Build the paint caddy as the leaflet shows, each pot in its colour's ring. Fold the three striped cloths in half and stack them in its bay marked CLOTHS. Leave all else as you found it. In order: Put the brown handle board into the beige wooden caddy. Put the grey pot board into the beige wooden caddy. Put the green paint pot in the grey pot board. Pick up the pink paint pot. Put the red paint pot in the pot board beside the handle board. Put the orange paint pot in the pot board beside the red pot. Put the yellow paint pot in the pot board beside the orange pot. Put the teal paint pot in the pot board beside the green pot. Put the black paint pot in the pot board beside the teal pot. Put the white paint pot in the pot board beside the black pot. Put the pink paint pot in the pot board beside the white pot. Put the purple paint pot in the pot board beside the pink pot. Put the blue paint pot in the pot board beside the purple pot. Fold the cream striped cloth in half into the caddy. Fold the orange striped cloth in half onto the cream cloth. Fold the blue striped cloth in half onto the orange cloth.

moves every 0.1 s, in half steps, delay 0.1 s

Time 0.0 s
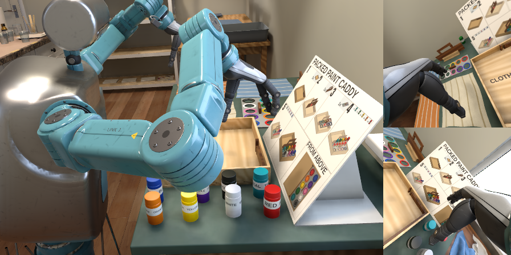C525 R525576429500600500596500527096t515488623i521606624m504606625e491558356 L491569528500600500404500473096t515512623i521394624m504394625e430544581

hold
B501503498
B504511492
B509523485
B513534478
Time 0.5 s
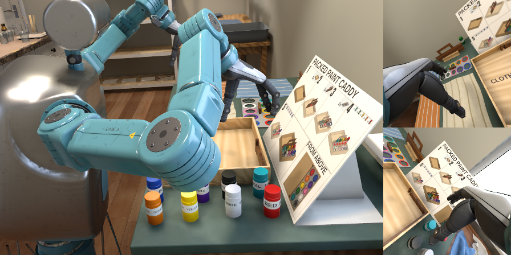C525 R525576429500600500597500526096t515488623i521606624m504606625e490558357 L492569529500600500403500475096t515512623i521394624m504394625e432544583

B517543472
B520550467
B522555463
B524557461
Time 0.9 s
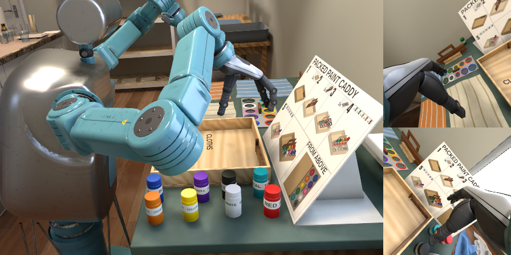C525 R525576438500600500599500517096t515488623i521606624m504606625e484558368 L502569541500600500401500483096t515512623i521394624m504394625e445544598

B524558460
B524557461
B522554463
B520549467
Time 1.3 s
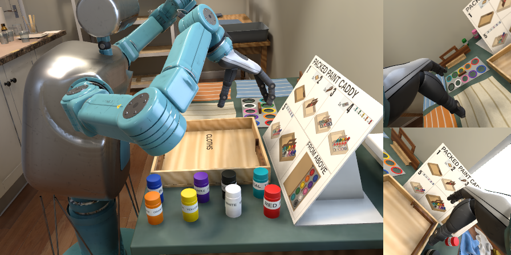C525 R526576448500600500600500506096t515488623i521606624m504606625e477558384 L514569552500600500400500494096t515512623i521394624m504394625e466544617

B516541472
B512532478
B508522485
B505511493
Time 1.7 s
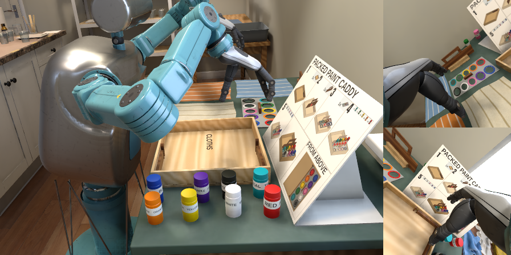C525 R528576456500600500600500497096t515488623i521606624m504606625e473558396 L526569561500600500400500504096t515512623i521394624m504394625e483544629

hold
hold
hold
hold
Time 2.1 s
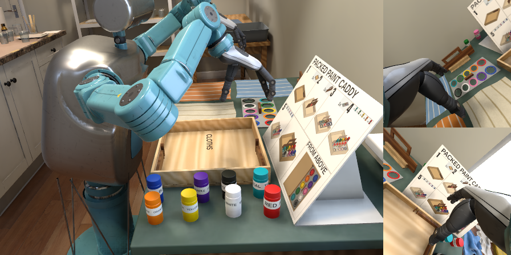C525 R528576456500600500600500496096t515488623i521606624m504606625e473558398 L527569562500600500400500504096t515512623i521394624m504394625e486544631

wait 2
Lm500501500
L508502499t500499500i500501500
L518504497t500498501i500502501m500503500
L529508493500502500500t500493502i500505502m500504500
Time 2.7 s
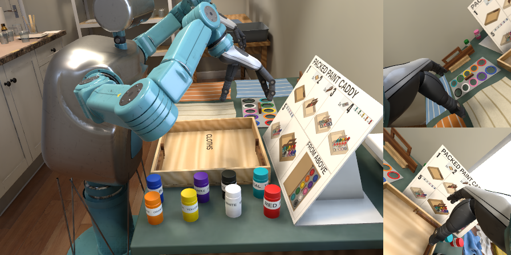C525 R528576457500600500600500496096t515488623i521606624m504606625e473558398 L527569562500600500400500504096t515512623i521395624m504394625e486544631

L539512491500504500500t500495501i500505501m500502500
L551514488500504500500t500496501i500503501
L559516486500504500500t500490502i500505501m500502501
L562516486t500497500i500499499m500505500
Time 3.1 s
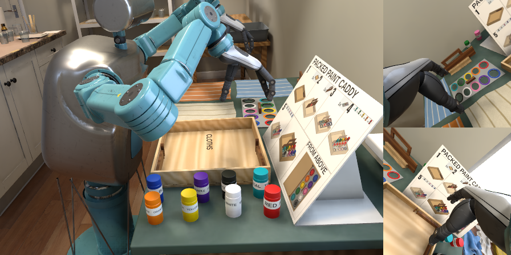C525 R528576457500600500600500496096t515488623i521606624m504606625e473558398 L535571560500600500400500506091t515506625i521402627m504397625e489546628

L563516488500504498500t500498499i500502499m500508500
L562516486500504498500t500501499m500504500e520504476
L562518486500504500500t500499499i500504499m500505500
L561514486500504500500t500496500m500505500
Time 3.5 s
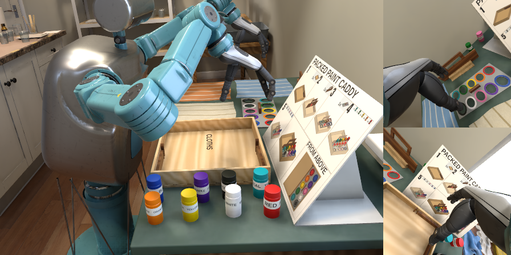C525 R528576457500600500600500496096t515488623i521606624m504606625e473558398 L547574558500600500400500509083t516501625i521404626m504403625e494548623

L561516488500504498500i500506500m500507500
L563516488500504498500t499495500i500505500
L562516486500504498500t500493500i500505500m500505500
L562516486t500496500i500505500m500505500
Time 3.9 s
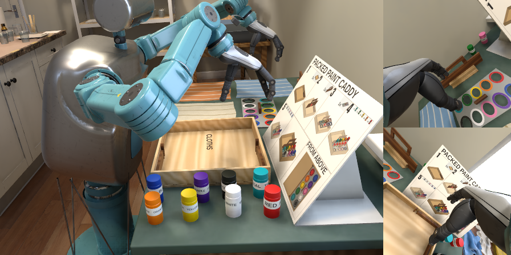C525 R528576457500600500600500496096t515488623i521606624m504606625e473558398 L562578554499600500401499512073t515498625i521410625m504410626e499550616

L562516486500504498500t500494500i500505500m500505500
L561516486i500505500m500505500
L561516488500504500500t500494500i500505500m500505500e519502454
L563516488500504500500t500491500i500505500m500505500
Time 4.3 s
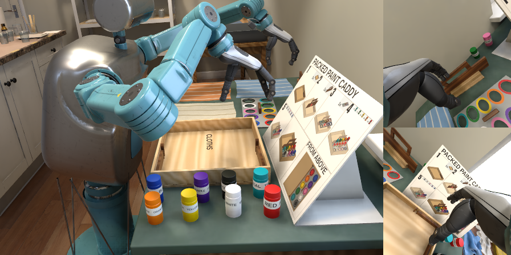C525 R528576457500600500600500496096t515488623i521606624m504606625e473558398 L576581551500600500401500515060t515491625i521416625m504416626e504553608

L561514486500504498500t500494500i500505500m500505500
L555514487i500505500m500505500
L547512490500502498500t500497500i500505500m500506500
L533510492t500497500i500505500m500506500
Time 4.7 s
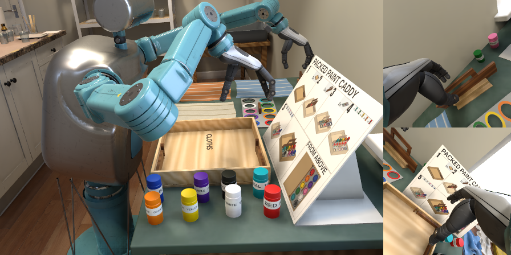C525 R528576457500600500600500496096t515488623i521606624m504606625e473558398 L588585549499600500402499517047t515484625i521422625m504422626e508554596

L521506494502502498500t500496500i500504500
L510502498
L504500499500500500500t500490498i500506499m500504499
Lt500499500i500501500m500500499
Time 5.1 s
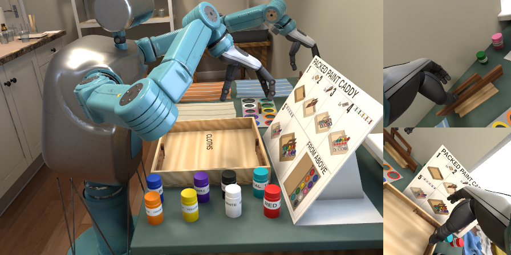C525 R528576457500600500600500496096t515488623i521606624m504606625e473558398 L593586548500600501402500519038t515481625i521427625m504428626e510555590

Lt499500500m500499500
L500502500t500502501
L500504500
L500508500t500499500i500501500m500502500
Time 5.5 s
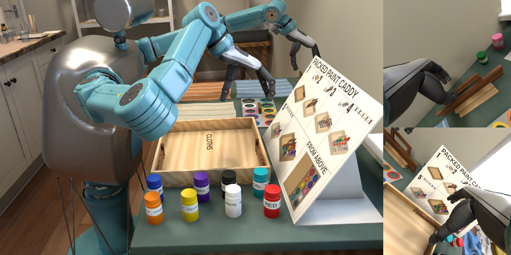C525 R528576457500600500600500496096t515488623i521606624m504606625e473558398 L594586548500600500402500519035t515478624i521428625m504428625e510555589

L502516498t500496499i500503499
L502522498t500497500i500502500
L502528498t500496500i500502500
L502530498t501489498i500506499m500503499
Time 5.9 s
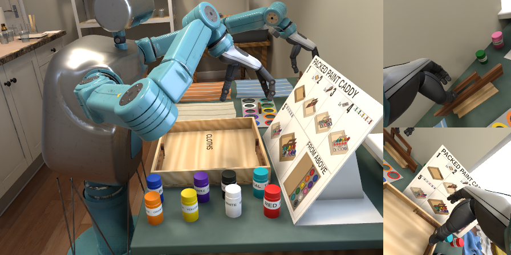C525 R528576457500600500600500496096t515488623i521606624m504606625e473558398 L594589547500600500402500519030t515476624i521430625m504430625e510557590

L502530498t500498500i500503500m500503500
L502524498t500494498i500504499m500503499
L502518500t499504501i500499501m500501501
L500512500t500499500i500501500m500501500
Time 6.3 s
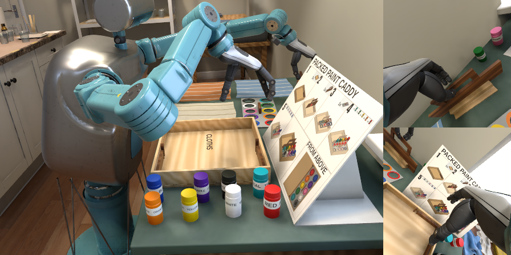C525 R528576457500600500600500496096t515488623i521606624m504606625e473558398 L594595547500600500402500518021t516470624i521434625m504432625e510560591

L500506500t501493498i500505499m500502499
Lt500502501i500500501m500501500
Lt500501501i500500501m500502501
Lt499501502i500502501m500503501
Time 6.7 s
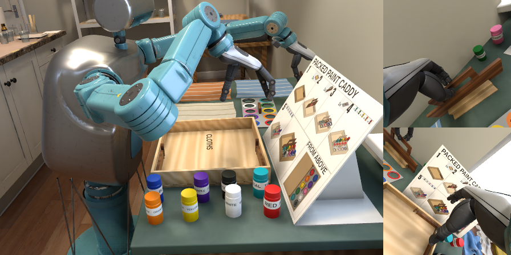C525 R528576457500600500600500496096t515488623i521606624m504606625e473558398 L594597547500600500402500518016t516466623i521437624m504434624e510561591

Lt500497500i500506500m500505500
Lt500496500i500506500m500505500
Lt500495500i500506500m500505500
Li500506500m500505500
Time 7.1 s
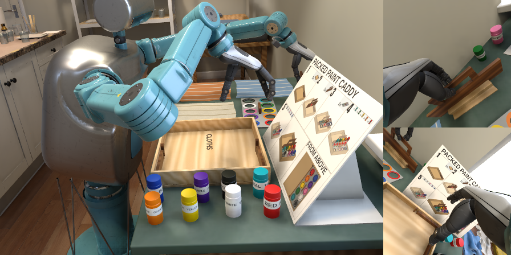C525 R528576457500600500600500496096t515488623i521606624m504606625e473558398 L594597547500600500402500518013t515467624i521440626m504438625e510561591

Lt500496500i500506500m500505500
Lt499500500i500504500m500505500
Li500501499m500505500
Lt500497500i500504499m500501500
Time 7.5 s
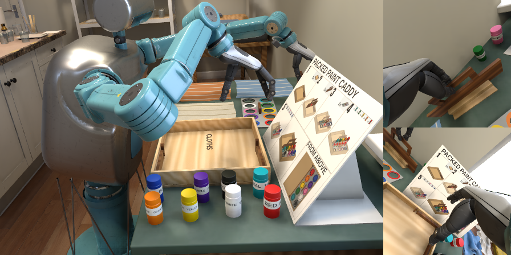C525 R528576457500600500600500496096t515488623i521606624m504606625e473558398 L594597547500600500402500518006t515465625i521444626m505443626e510561591

Lt502483495i499511496m500503498
Lt503471488i499519492m500507495
Lt505464482i498524488m500511494
hold
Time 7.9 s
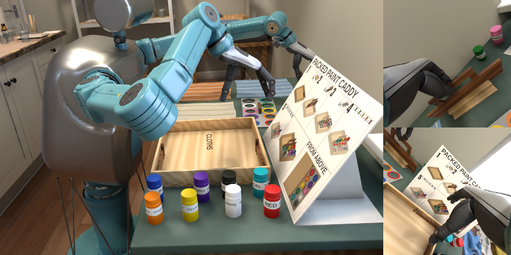C525 R528576457500600500600500496096t515488623i521606624m504606625e473558398 L594597547500600500402500518003t515464625i521446626m504445626e510561591

L500500500i502526487m501511494
hold
Li498525487
hold
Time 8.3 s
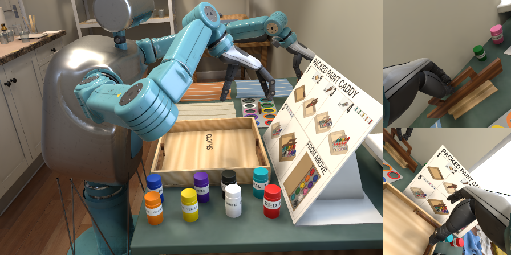C525 R528576457500600500600500496096t515488623i521606624m504606625e473558398 L594597547500600500402500518001t515463624i521446626m504446625e510561591

hold
hold
hold
L500500498
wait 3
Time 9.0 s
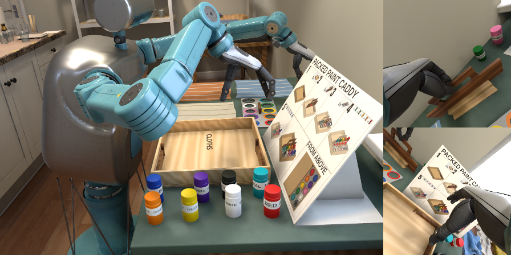C525 R528576457500600500600500496096t515488623i521606624m504606625e473558398 L594597547500600500402500518001t516463624i521446626m505446625e510561591

hold
R499504504502500502500
R496508511509498505500
R493512517515498506500
R490516524522498509500
R485520533529498513500e491508493
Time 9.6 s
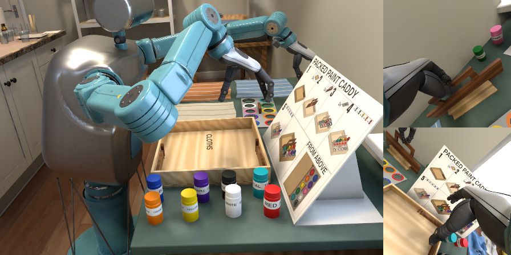C525 R527578459497600506600503497096t515488623i521606624m504606625e472559398 L594597547500600500402500518001t516463624i521446626m505446625e510561591

R480522540533500517500e488512490
R475520547540500520500e486516488
R472516553549502524500e484520487
R469510558556506529500e482520487
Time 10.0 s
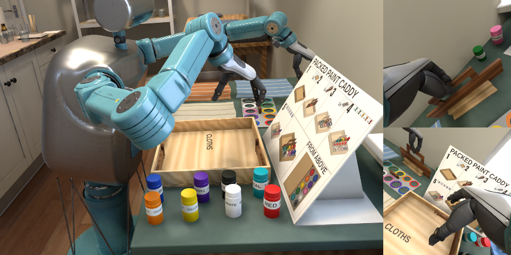C525 R522582468485594529599515500096t515488623i521606624m504606625e470562396 L594597547500600500402500518001t516463624i521446626m505446625e510561591

R465500560560508535500e479522485
R465486559565512538500e477522486
R469472556570516543500e475522486 Lt503466483m500511495
R476456551573520549500e473522484
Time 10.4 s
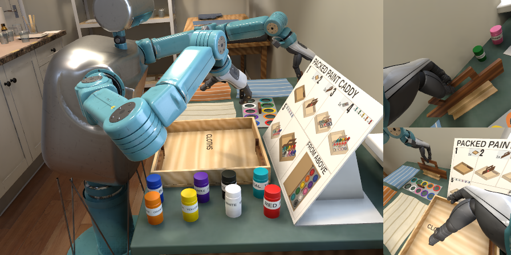C525 R514581482468567567592538506096t515488623i521606624m504606625e466566393 L594597547500600500402500518001t516463624i521446626m505446625e511561591

R485440541576522552500e476520488
R494430527576522554500e474514488
R508420513576524554500e474514488
R522414500576526552500e476510490
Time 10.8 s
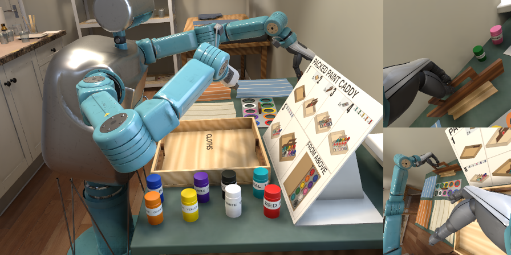C525 R511567492466508594574564521096t515488623i521606624m504606625e461570390 L594597546500600500402500518001t516463624i521446626m504445625e511561591

R534412486573526551500e481508493
R544414470569528549500e483504495
R552420461567528548500e487502496
R559430452562528546500e489500496
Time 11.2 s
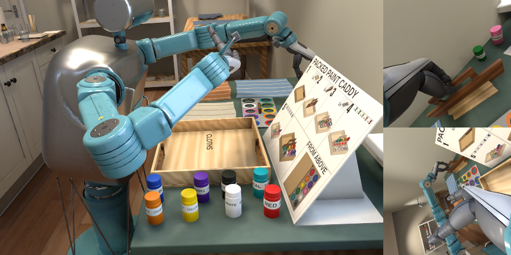C525 R517548491488456589556571542096t515488623i521606624m504606625e457571389 L594597547500600500402500518002t516463624i521446626m504445625e511561591

R563444443559530547500e491498497
R565462439555530548500e494496499
R566482436549530551500
R564504437544530556500
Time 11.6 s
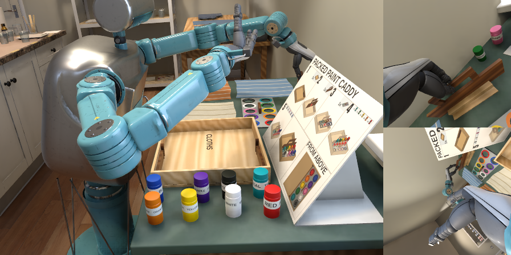C525 R533533477532423556542564565096t515488623i521606624m504606625e455571388 L594597547500600500402500518002t516463624i521446626m504445625e510561591

R561526437540530560500e496500499
R553546442535528563500e496498499
R544564448532524568500e496498499
R531576452530522572500e493498497
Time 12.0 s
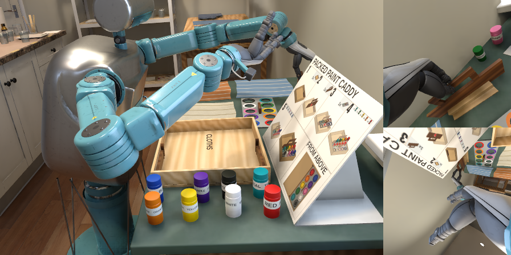C525 R548538462572435523530559575096t515488623i521606624m504606625e454571388 L594597546500600500402500518001t516463624i521446626m504445625e511561591

R517588455531522578500
R501594455536522583500
R486592450548528591500
R470582442558538596500
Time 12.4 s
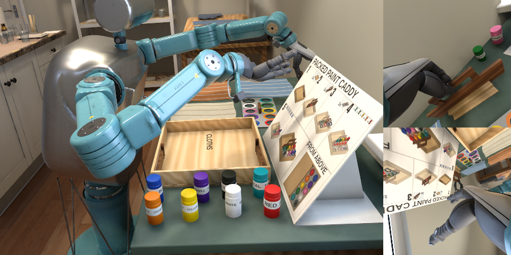C525 R553558451598482498511552585096t515488623i521606624m504606625e452570387 L594597547500600500402500518002t516463624i521446626m504445625e511561591

R458562442562546591500
R453540449559550577500
R454522455553550564500e498502500
R457510461550548555500
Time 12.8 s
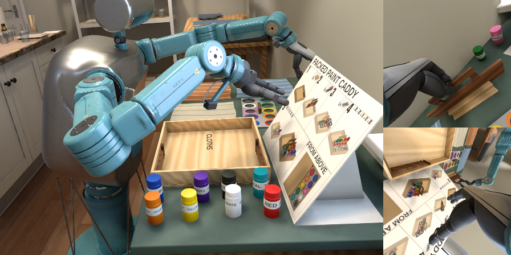C525 R545574439583550476516519597096t515488623i521606624m504606625e450568387 L594597547500600500402500518002t516463624i521446626m504445625e511561591

R460504466545548549500
R459498470540546544500
R462496476537544540500
R464494478533540537500
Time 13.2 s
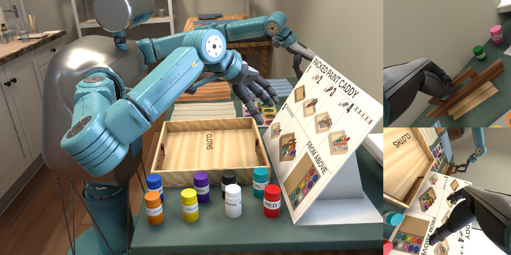C525 R534577431549584476546499589096t515488623i521606624m504606625e449568386 L594597547500600500402500518001t516463624i521446626m504445625e511561591

R466492481530538532500
R467492485525534528500
R472492488523530527500e502504502
R476492492520526523500
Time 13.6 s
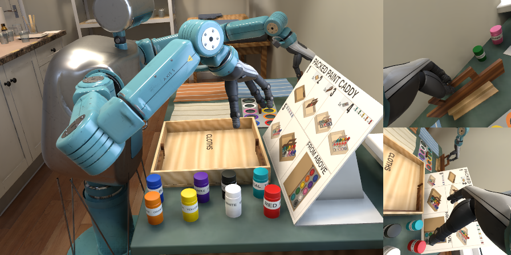C525 R527576427524596485568495574096t515488623i521606624m504606625e448567386 L594597547500600500402500518002t516463624i521446626m504445625e511561591

R479494493515522520500
R481492493512518514500
R485494494510514512500
R491496495506510509500
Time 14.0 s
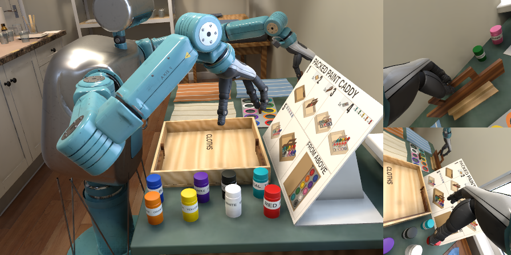C525 R520574426505600497581498558096t515488623i521606624m504606625e448567386 L594597547500600500402500518001t516463624i521446626m504445625e510561591

R496498499503506506500
hold
hold
L500494500
